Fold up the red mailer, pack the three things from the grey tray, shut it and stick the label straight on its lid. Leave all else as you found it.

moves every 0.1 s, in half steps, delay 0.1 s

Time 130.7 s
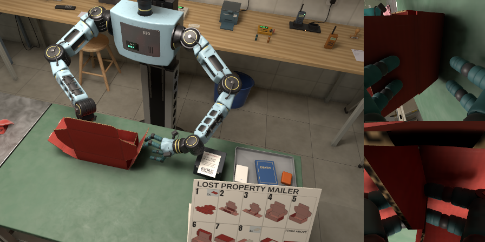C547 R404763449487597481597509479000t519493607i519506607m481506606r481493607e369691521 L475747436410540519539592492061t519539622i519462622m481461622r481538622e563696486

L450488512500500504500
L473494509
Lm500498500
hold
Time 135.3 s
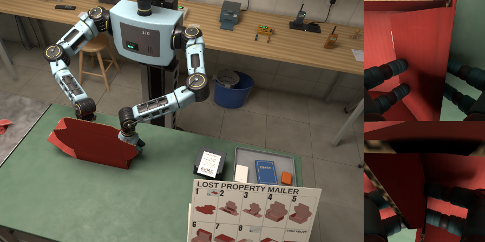C547 R403763449487597481597509479000t519493608i519506608m481506605r481493607e369691521 L455757439494600501598506479039t519529615i519474614m481474614r481527615e527681466

L513532499r500498498
L510532501t500498498r500498498
L505532502t500498498i500502498m500502498r500498498
L503528501r500498498
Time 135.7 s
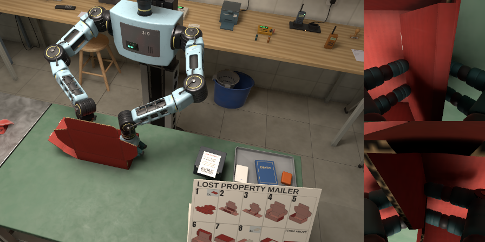C547 R404763449487597481597509479000t519493608i519506608m481505605r481493606e369691521 L457762439499600501598501479035t519527613i519475613m481475612r481525613e525683466

L501522502t500498498i500502498m500502498r500498498
Lt500498498i500503498m500503498r500498498
Lt500495496i500505495m500505495r500495495
Li500506495m500506495r500495495
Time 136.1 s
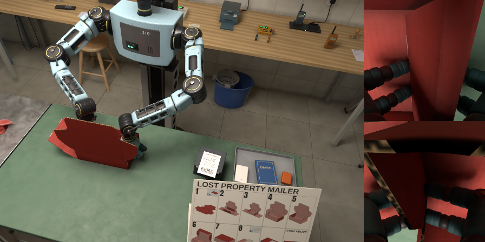C547 R404763449487597480597509479000t519493608i519506608m481505605r481493606e369691521 L457766439499600501598501479031t519524610i519477610m481477610r481522611e524685467

Lt500494497i500508496m500508496r500493495
Lr500492496
Li500507497
Lt500495498m500507497r500492496
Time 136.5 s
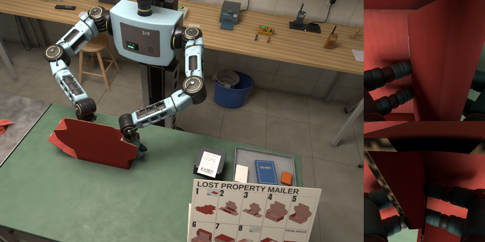C547 R404763449487597480597509479000t519493608i519506608m481505605r481493606e369691521 L457766439499600501598501479024t519521608i519480608m481480608r481521608e524685467

L500496500i500507496m500508496r500491495
Lt500495497i500508496
Rt500509494i500487490m500484482 L500496500t500495497i500508495m500508495r500490495
hold
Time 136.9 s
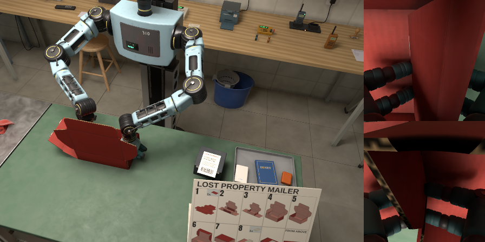C547 R404763449487597480597509479000t519493608i519506608m481505605r481493606e369691521 L457766439499600501598501479023t519520608i519481608m481481608r481520608e524685467

Lt500494497i500508495m500508495r500490494
Li500508495m500508495
Lm500508495r500490493
Lt500495497i500508495m500508495r500490493
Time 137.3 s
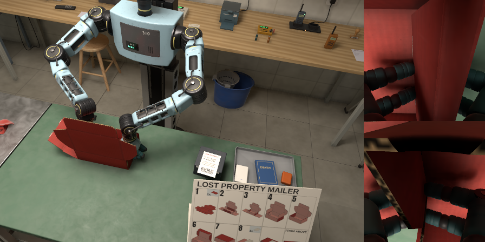C547 R404763449487597481597509479000t519493609i519506608m481505605r481493606e369691521 L457766439499600501598501479018t519518607i519484607m481483607r481518608e525685467

Lt500494497m500508495r500489493
Lt500494496i500508495
Lt500494496m500508494r500488492
Lt500493496i500508495m500509494
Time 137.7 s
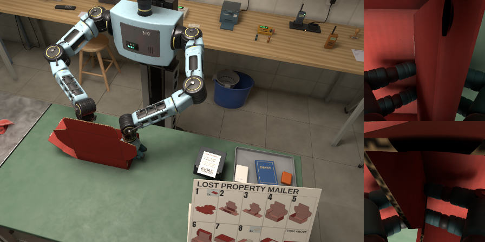C547 R404763449487597481597509479000t519493609i519506608m481505605r481493606e369691521 L457766439499600501598501479016t519518607i519485606m481485607r481517607e525685467

Lt500493495i500508494r500488491
Li500508494m500509493r500487491
Li500508493r500487490
Lt500492494i500509493m500509493r500486490
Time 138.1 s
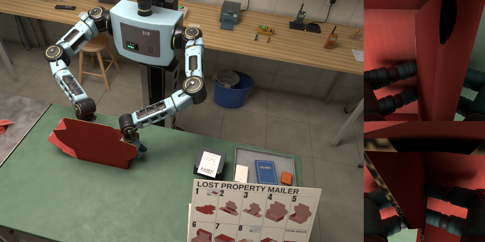C547 R404763449487597481597509479000t519493609i519506608m481505605r481493606e369691521 L457766439499600501598501479014t519517607i519486606m481486606r481517607e524685467

Lr500487490
Rt500506497i500491494m500487487r500513488 L497502504t500495496i500505497m500505496r500490493
Rt500504499i500494497m500490490r500511491 L497508504t500497498i500501499m500502498r500494495
Rt500503500i500497499m500492493r500509493 L497514504t500499499i500498501m500499500r500496497
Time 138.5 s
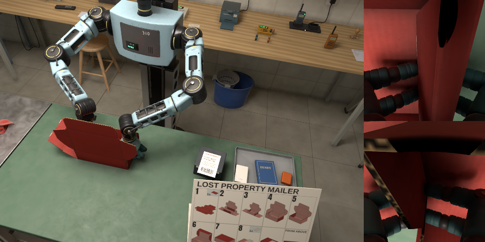C547 R404763449487597481597509479000t519492609i519506608m481505605r481492606e369691521 L457766439500600501598500479013t519517607i519487606m481487606r481516607e524685467

Rt500502499i500498499m500494495r500508494 L497518504t500500499i500497501m500498501r500497498
Ri500499499m500495496r500507495 Li500497501m500497501r500498498
Rt500502498m500496497r500506496 L499518503t500501500i500497501r500499499
Rm500496498r500505497 L499518503i500499500r500499499
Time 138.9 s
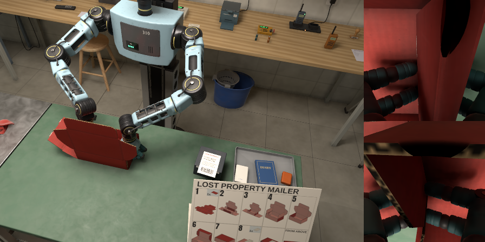C547 R404763449487597481597509479000t519492610i519507609m481506605r481492607e369691521 L457767439499600500598501479017t519518607i519484607m481485607r481518607e524686467

Rt500501499i500499499m500496499 Lt500498501i500502500m500501500r500497500
Rm500497499 Li500502500
Rr500504498 Lt500498500i500501500
Rt500503498i500496497m500494496r500507495 L499516503t500497498i500503498m500503498r500494497
Rt500507494i500490492m500489491r500512490 L500508500t500493495i500509494m500509494r500488493
Rt500511491i500484487m500485486r500517484 L500500500501500502500t500489492i500514489m500514489r500483487
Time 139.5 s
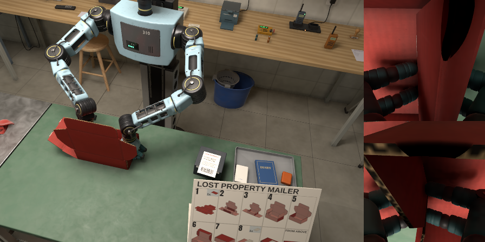C547 R404763449487597481597509479000t519492609i519507608m481506606r481492607e369691521 L457767439499600500598501479016t519518608i519486606m481486606r481517608e524686467

Rm500485486 L500494500r500483487
Ri500486488 L498490501i500512491m500512491
L498490501t500490493
Li500509492m500509492
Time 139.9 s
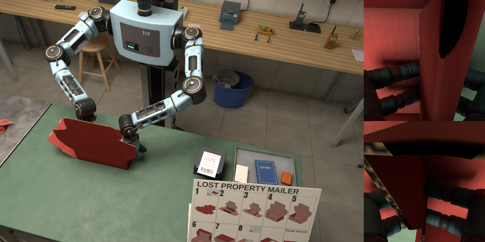C547 R404763449487597480597509479000t519493608i519506608m481506605r481492606e369692521 L457766438500600500598500479010t519516607i519490605m481490605r481515608e524686467

Li500508493
hold
hold
Rt500509493i500488490m500486488r500515486 L499502503t500492494i500506495m500507495r500486489
Rt500507495i500491493m500489491r500513490 L499510503t500494496i500503497m500504497r500489492e498500501
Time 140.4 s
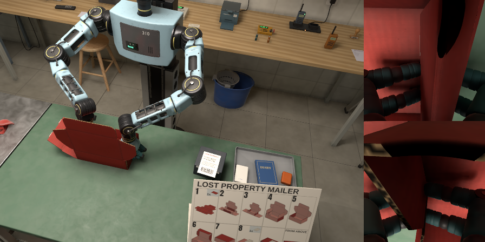C547 R403763449487597480597509479000t519493608i519506608m481506605r481492606e369691521 L457766438500600500598500479009t519516607i519490605m481490605r481515608e524685467

Rt500505496i500493495m500491493r500511491 L499516503t500495496i500501498m500502498r500491493
Rt500504497i500494496m500492494r500510493 L499520503t500496497i500500499m500500499r500493494
Rt500504498i500495497m500493495r500509494 Lt500497498i500499500m500499500r500494495
Rt500503498i500496498m500493496r500508495 Lt500498498r500495496
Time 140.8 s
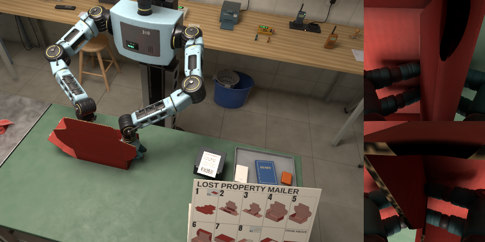C547 R404763449487597480597509479000t519492609i519506608m481506605r481492607e369691521 L457767438500600500598500479011t519516608i519489605m481489605r481516608e523685467

Ri500497498m500494496 L501520502i500499500r500495497
Rt500503498i500497498r500507495 Lt500498499m500499500r500496497
Li500499500
L502520503
Rm500495496 Lr500496498
Lt500498499i500499501
Rt500505496i500493495m500491493r500510492 Lt500495497i500504498m500504498r500491495
Rt500509493i500487490m500486488r500515486 Lt500491493i500510493m500510493r500486489
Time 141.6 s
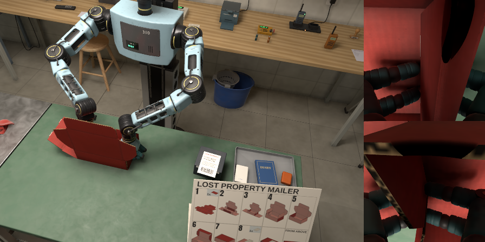C547 R404763449487597480597509479000t519492609i519507608m481506605r481492607e369691521 L457767438500600500598500479013t519517608i519487606m481488606r481517608e523685467

Rt500510491i500485488m500485486r500517484 Lt500489492i500511491m500511491r500484487
Lt500490493i500509493
Rt500510492 Lm500509493
Rm500485486
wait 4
L501510502502500508500
L501502502505500513500
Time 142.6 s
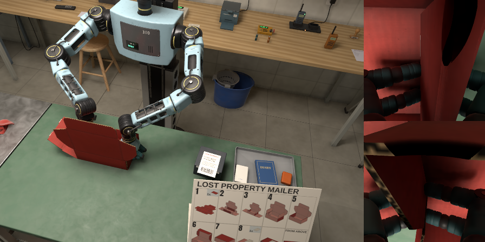C547 R404763449487597480597509479000t519493608i519506608m481506605r481492607e369691521 L457767438500600499598500479009t519516607i519491604m481490604r481515607e523685467

L499498503506500522500
L499496503509500532500
L499496503509500536500
L499498503509500536500
